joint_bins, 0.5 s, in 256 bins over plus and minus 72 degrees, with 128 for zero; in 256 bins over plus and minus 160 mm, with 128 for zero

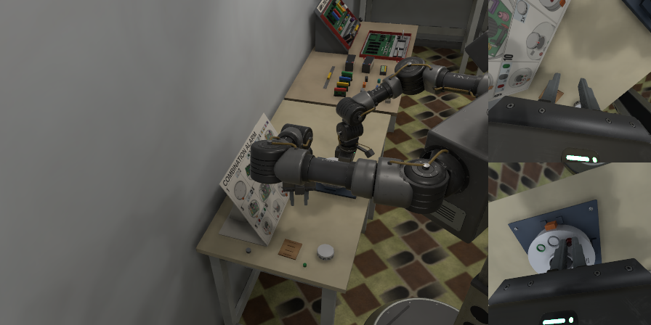R joints 83 -3 -111 73 -69 -1 137, 520 -9 65, 0 0 -100, -50 87 0, 11. L joints 89 35 -110 103 -70 -5 118, 497 256 107, 0 0 -100, -63 -78 0, 36. Torso joints 803. Base. Camera -306 984 1227, 64 -41 -65, -60 -79 -9

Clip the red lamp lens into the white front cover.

127 128 128 128 128 127 128 0 128 128 128 128 128 128 128 83 128 128 128 128
